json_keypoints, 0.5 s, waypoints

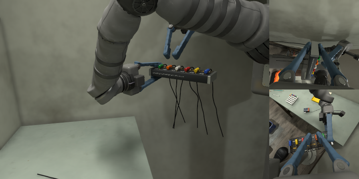R 327 271 310, -9 63 -77, 99 14 0, 18. L 393 270 246, 0 -100 5, -2 5 100, 24. Camera -161 899 417, 71 -65 -28, -69 -73 -5
{"right": {"points": [337.5, 195.2, 401.8, 308.1, 268.5, 309.5, 345.4, 273.7, 309.5]}, "left": {"points": [392.5, 389.9, 239.3, 392.4, 271.2, 267.5, 393.3, 268.9, 223.7]}}

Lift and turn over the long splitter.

{"right": {"points": [337.4, 194.8, 402.0, 308.1, 268.3, 309.8, 345.4, 273.5, 309.8]}, "left": {"points": [392.0, 377.5, 241.4, 385.9, 258.4, 257.7, 385.4, 257.4, 237.6]}}
